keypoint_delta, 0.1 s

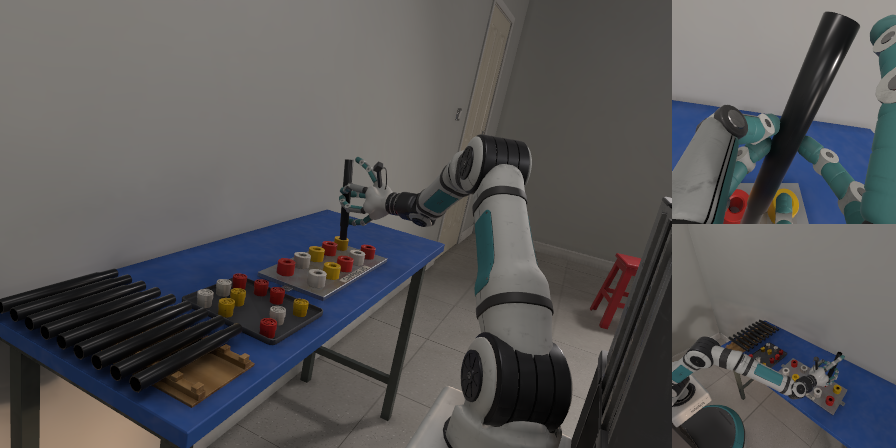R 81 282 1363, -75 11 65, 58 58 57, 66, tips 0 -18 146, 97 -32 140, 11 17 147, -50 68 147, -17 -7 147. Base. Camera 475, 4 26 96, 99 -17 0

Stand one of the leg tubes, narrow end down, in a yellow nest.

R501514527525488532510472510t500504498i500500500m491487492r500500500l506504498 B500500500
